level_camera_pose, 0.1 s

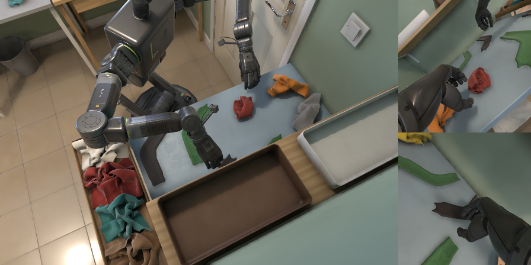R 25 936 301, 0 100 0, 66 0 -75, 30, tips 15 24 124, 21 70 125, 4 69 125, -12 70 122, -27 72 109. L 183 950 655, 7 95 -32, -19 33 93, 46, tips 15 -17 124, 21 -78 125, 4 -79 125, -13 -78 122, -27 -80 109. Base. Camera 1043, -3 92 40, 100 3 0
R506734325500600500566500425030t500500500i500500500m500500500r500500500l500500500 L546737414507595468481533593046t500500500i500500500m500500500r500500500l500500500 B500500500

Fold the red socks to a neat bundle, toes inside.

L546740413506591458488542590034t501486498i500507499m500502499
